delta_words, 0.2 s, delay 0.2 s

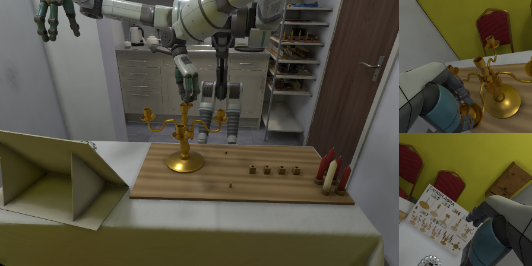R -469 81 900, 0 100 0, -16 0 -99, 119, tips 21 -14 152, 30 130 154, 6 130 155. L -50 324 953, 0 100 -5, -62 4 78, 16, tips 22 -39 153, 34 -76 154, 8 -76 154. Base. Camera 565, 1 46 89, 100 -1 0

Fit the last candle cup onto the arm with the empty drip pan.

R right 0i500500500m500500500 L right 0 tipaway 1 cw 24 tipright 1 close 15t502474491i498513495m500513494 B500500500
